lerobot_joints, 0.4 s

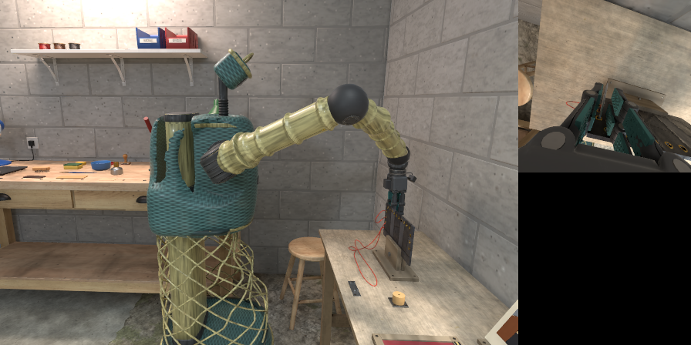R joints 122 30 49 100 -68 -62 -124, 772 -124 889, 5 0 -100, -1 -100 0, 18. Torso joints 545. Base. Camera 265 -1426 1326, -4 98 -22, 100 4 0
{"j1.pos": 121.8, "j2.pos": 30.3, "j3.pos": 48.8, "j4.pos": 100.4, "j5.pos": -67.7, "j6.pos": -62.4, "j7.pos": -124.2, "grip.pos": 16, "t1.pos": 545.2, "forward.pos": 0.0, "left.pos": 0.0, "turn_left.pos": 0.0}

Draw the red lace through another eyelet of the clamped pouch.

{"j1.pos": 121.8, "j2.pos": 30.4, "j3.pos": 48.8, "j4.pos": 100.5, "j5.pos": -67.7, "j6.pos": -62.3, "j7.pos": -124.1, "grip.pos": 7, "t1.pos": 545.2, "forward.pos": 0.0, "left.pos": 0.0, "turn_left.pos": 0.0}
